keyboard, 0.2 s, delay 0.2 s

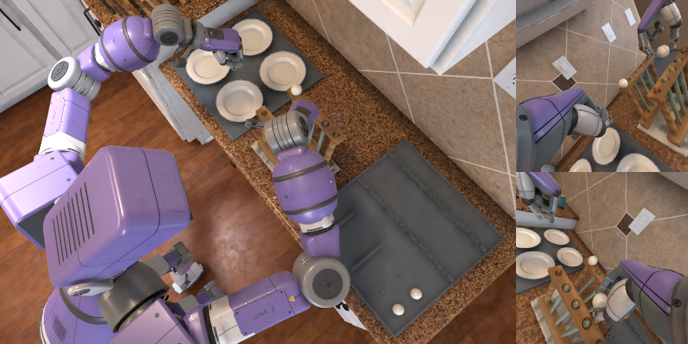R 58 809 396, 0 100 0, 44 0 90, 23, tips 14 27 124, 24 64 126, 6 65 125, -10 43 56. L -100 815 601, 19 98 4, -96 19 -21, 0, tips 35 -65 102, 21 -42 63, 5 -41 64, -10 -38 59. Base. Camera 1118, -5 94 33, 100 5 0

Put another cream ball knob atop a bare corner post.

R> a28 f4 w27 q1 x16
